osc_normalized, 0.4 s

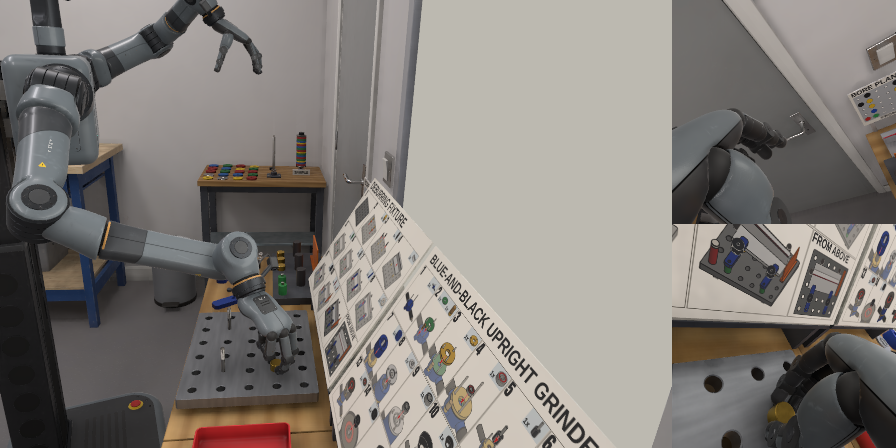R 406 -646 866, 0 -5 -100, 35 -94 4, 16, tips 17 32 123, 25 63 124, 6 65 125, -14 43 57. L 511 33 1384, 0 0 -100, -100 0 0, 96, tips 17 13 122, 29 -106 123, 6 -107 125, -18 -107 121. Base. Camera 160 -1385 1412, 41 85 -32, 91 -42 4

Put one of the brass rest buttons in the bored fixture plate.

[0.010, 0.015, 0.107, 0.000, 0.000, 0.000, 0.53, -0.005, -0.026, 0.000, 0.001, 0.025, 0.002, 0.000, 0.023, -0.007, 0.000, 0.000, 0.000, 0.000, 0.000, 0.000, 0.000, 0.000, 0.000, -1.00, 0.000, 0.000, 0.000, 0.000, 0.000, 0.000, 0.000, 0.000, 0.000, 0.000, 0.000, 0.000, 0.000, 0.000, 0.000]
